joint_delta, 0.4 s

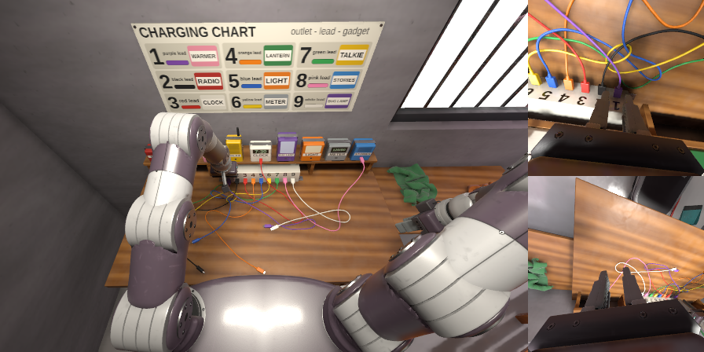R joints 57 12 21 113 29 41 -108, 296 -417 1027, 24 21 -95, -48 87 8, 26. L joints -5 54 0 96 -6 12 12, 567 146 900, 30 0 -95, 0 100 0, 26. Torso joints 751. Base. Head 0 52. Camera 18 -1 1620, 61 0 -79, 0 -100 0

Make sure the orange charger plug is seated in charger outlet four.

R500500499501500500500500 L437376692454114442946500
